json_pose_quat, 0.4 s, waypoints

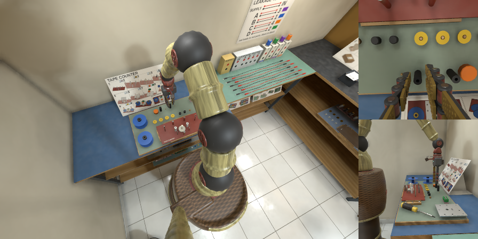R 597 -63 905, -1 0 -100, 10 100 0, 27. Camera 37 160 1728, 43 -23 -87, -47 -88 0
{"arm": {"position": [0.597, -0.063, 0.905], "rotation": [0.007, -0.050, -0.999, 0.001], "gripper": 0.027}}

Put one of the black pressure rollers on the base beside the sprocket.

{"arm": {"position": [0.615, -0.069, 0.899], "rotation": [-0.001, -0.050, -0.999, 0.001]}}
